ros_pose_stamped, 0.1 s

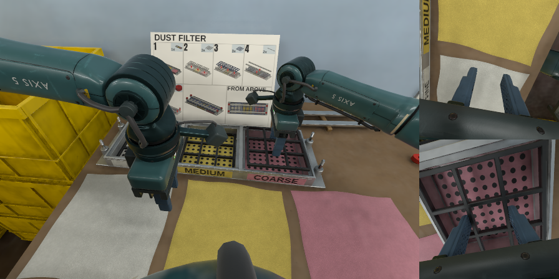R 544 -136 60, 0 -1 -100, 100 -2 0, 56. L 307 102 142, 0 0 -100, -100 1 0, 37. Base. Head 6 43. Camera 112 8 465, 73 7 -68, 10 -100 0
right_pose: {position: {x: 0.5445, y: -0.1363, z: 0.0600}, orientation: {x: 0.715, y: 0.699, z: -0.002, w: 0.003}}
right_gripper: {position: 0.0564}
left_pose: {position: {x: 0.3071, y: 0.1017, z: 0.1420}, orientation: {x: -0.705, y: 0.710, z: -0.001, w: 0.000}}
left_gripper: {position: 0.0371}
base: {forward: 0.0000, left: 0.0000, turn_left: 0.000}
head: {pan: 0.099, tilt: 0.751}

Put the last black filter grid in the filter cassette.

right_pose: {position: {x: 0.5445, y: -0.1364, z: 0.0539}, orientation: {x: 0.715, y: 0.699, z: -0.002, w: 0.003}}
right_gripper: {position: 0.0464}
left_pose: {position: {x: 0.3071, y: 0.1017, z: 0.1421}, orientation: {x: -0.705, y: 0.710, z: -0.001, w: 0.000}}
base: {forward: 0.0000, left: 0.0001, turn_left: 0.000}
